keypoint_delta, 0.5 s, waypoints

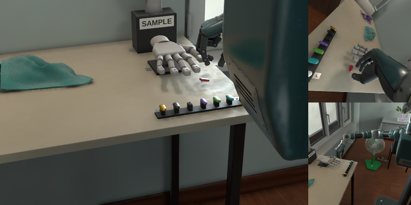R 140 462 1132, -11 99 10, -99 -11 -2, 15, tips 20 21 125, 21 56 125, 5 46 118, -9 33 67, -20 34 61. Base. Camera 534, -1 46 89, 100 2 0

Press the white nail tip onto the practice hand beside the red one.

R524543452494500498506501498t499505500i500500500m500500500r499500500l501500500 B500500500
